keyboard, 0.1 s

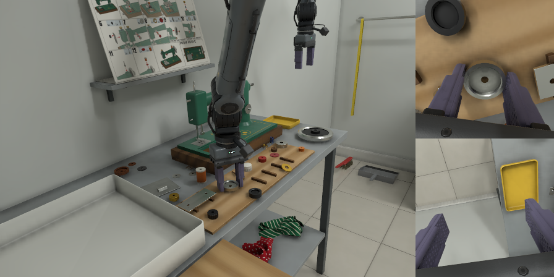R 403 194 1292, 0 100 0, -68 0 -73, 94. L 32 425 724, 0 100 0, -95 0 -30, 47. Base. Camera 449, -3 36 93, 100 7 0

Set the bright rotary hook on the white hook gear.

L> a1 r2 x6
